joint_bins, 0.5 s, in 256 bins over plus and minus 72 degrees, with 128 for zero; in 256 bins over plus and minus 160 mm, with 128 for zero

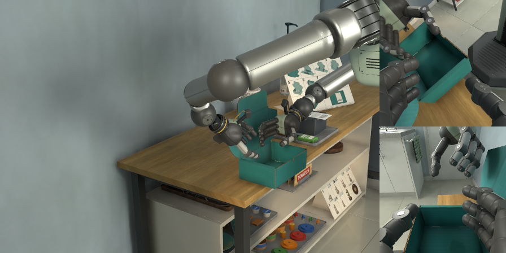R joints 40 44 -84 98 -16 26 123, 414 38 891, -1 97 -24, 100 2 4, 61, tips 0 -44 145, 23 35 147, 0 35 147, -23 35 146. L joints 60 56 -84 95 -57 31 75, 424 152 904, -26 -74 -62, -69 59 -42, 64, tips 0 41 145, 23 -41 147, 0 -40 147, -23 -40 147. Torso joints 808. Base. Camera -365 1400 1473, 61 -73 -32, -77 -63 -4

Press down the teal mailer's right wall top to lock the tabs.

173 130 104 136 87 115 81 82 128 132 128 128 125 128 128 125 128 128 125 128 89 132 151 115 154 162 171 186 128 135 128 128 121 128 128 121 128 128 120 128 127 128 128 128
